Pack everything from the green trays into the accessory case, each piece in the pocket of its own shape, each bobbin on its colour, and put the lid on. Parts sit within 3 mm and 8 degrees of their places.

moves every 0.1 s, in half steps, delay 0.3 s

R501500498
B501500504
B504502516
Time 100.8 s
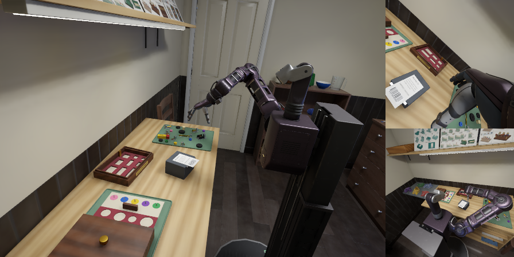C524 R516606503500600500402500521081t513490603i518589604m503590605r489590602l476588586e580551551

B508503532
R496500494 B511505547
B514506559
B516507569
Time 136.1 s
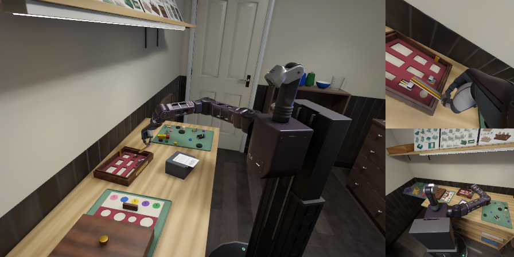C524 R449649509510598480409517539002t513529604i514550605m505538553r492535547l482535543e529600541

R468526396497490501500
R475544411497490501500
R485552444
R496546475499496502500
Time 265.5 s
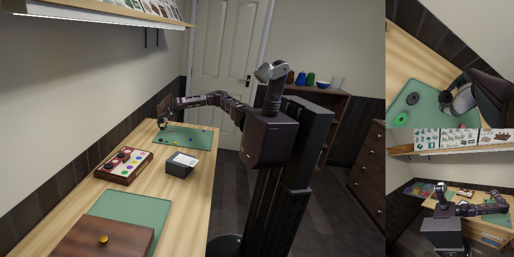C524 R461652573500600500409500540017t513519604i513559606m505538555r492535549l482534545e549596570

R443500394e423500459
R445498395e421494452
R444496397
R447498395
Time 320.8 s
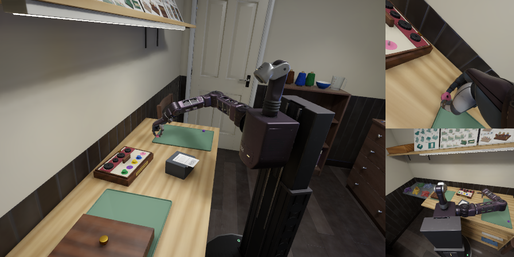C524 R458653544500600500401500516007t513525604i513553605m506537556r491535550l482534545e544596568

R468500390
R469498392e422484444
R472498402e429478442
R480496423
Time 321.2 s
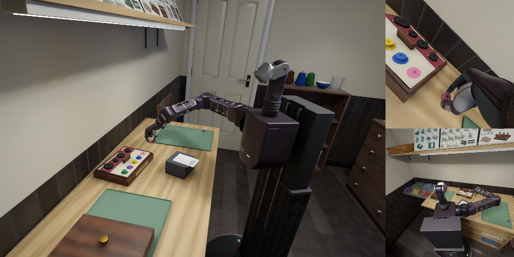C524 R451653522500600500401500516007t513525604i513553605m506537556r491535550l482534545e530597561

R488500447
R494500475
R499504489
hold
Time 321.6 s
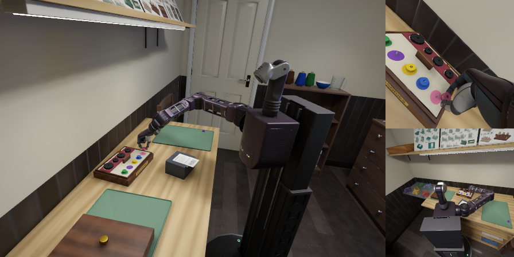C524 R446653505500600500401500516007t513525604i513553605m506537556r491535550l482534545e516595551

R503502499
R503502499
hold
hold
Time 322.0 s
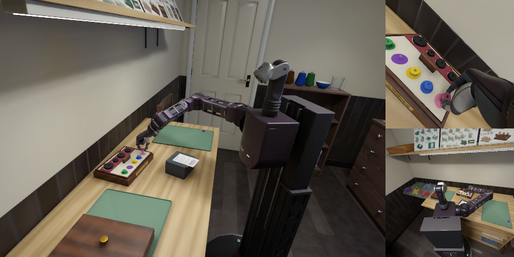C524 R445654503500600499401500516007t513525604i513553605m506537556r491535550l482534545e514596548

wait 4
R502498501
hold
hold
hold
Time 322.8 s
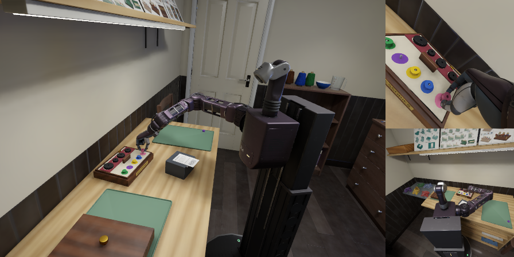C524 R445654503500600499401500516007t513525604i513553605m506537556r491535550l482534545e514596549

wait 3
R503504497502500501500
R503508497
R503510497
R503506499
R503506499
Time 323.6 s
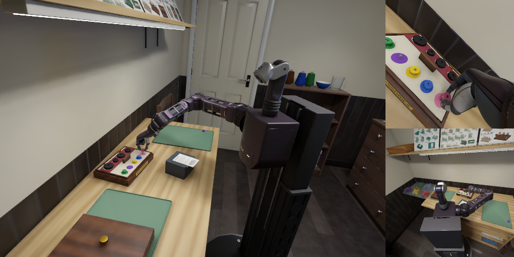C524 R445654503500600500401500516007t513525604i513553605m506537556r491535550l482534545e514596549

R503506499
R501508498
R501508498
R503506499
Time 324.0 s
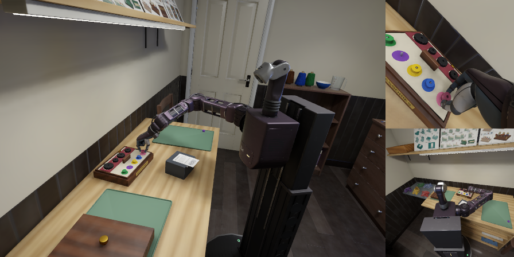C524 R446656503500600500401500516007t513525604i513553605m506537556r491535550l482534545e514597548

R503504499t502506499
hold
hold
hold
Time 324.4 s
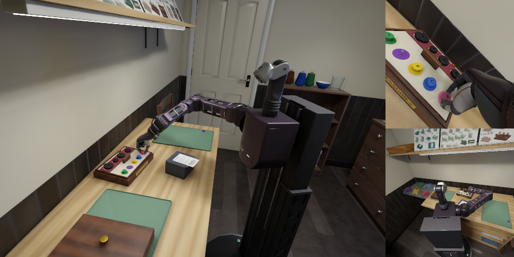C524 R445658503500600500401500516007t513525604i513553605m506537556r491535550l482534545e514597548

Rt500503499i500497499
Rt499500500i500499500
Rt500498500i500502500
Rt500496500i500504500
